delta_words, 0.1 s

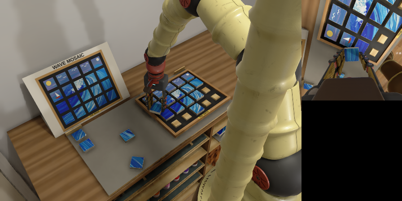R -15 844 816, -1 100 0, 91 1 -41, 50. Base. Camera 940, -3 70 71, 100 5 0

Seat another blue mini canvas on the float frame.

R right 56 away 36 ccw 14 tipright 1 close 5 B500500500
